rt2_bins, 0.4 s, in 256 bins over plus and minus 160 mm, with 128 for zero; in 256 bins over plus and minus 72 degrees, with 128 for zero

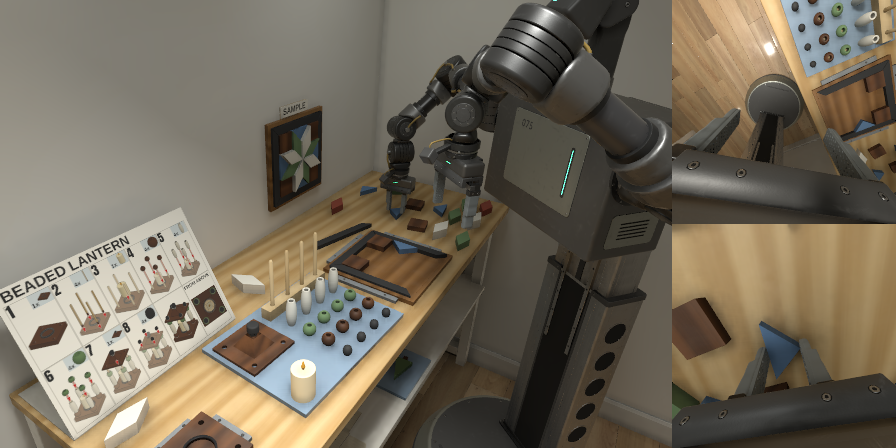R 147 -623 27, 0 0 -100, 69 -72 0, 40. L 316 -19 333, 0 0 -100, 0 -100 0, 110. Base. Camera 838 773 779, -28 -84 -47, -95 31 3

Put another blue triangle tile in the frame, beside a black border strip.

0 131 134 149 128 128 124 184 128 128 128 128 128 128 0 128 128 128
